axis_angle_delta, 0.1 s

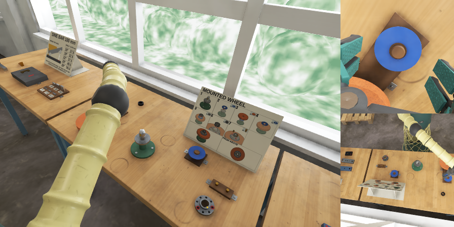R 937 133 84, -1 0 -100, 9 -100 0, 104. Base. Camera 147 -471 760, 75 23 -61, 34 -94 5

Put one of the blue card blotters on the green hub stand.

position: 0.0 -0.1 0.1; rotation: 0.08 -0.99 -0.11 0.4
base: 0.0 0.0 0.0
